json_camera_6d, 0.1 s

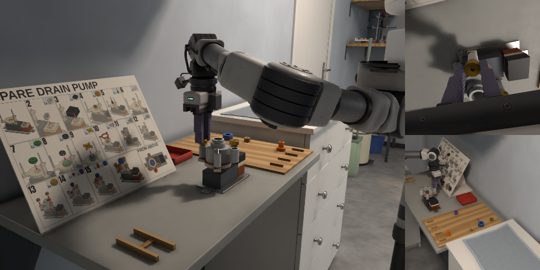R 0 5 919, -1 97 25, 52 -21 82, 23. Base. Camera 363, 1 -97 -26
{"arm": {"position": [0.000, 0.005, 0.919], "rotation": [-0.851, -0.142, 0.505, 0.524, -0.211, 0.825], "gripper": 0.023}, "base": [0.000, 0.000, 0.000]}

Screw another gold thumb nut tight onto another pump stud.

{"arm": {"position": [0.000, 0.004, 0.919], "rotation": [-0.567, -0.217, 0.795, 0.824, -0.137, 0.550], "gripper": 0.033}, "base": [0.000, 0.000, 0.000]}
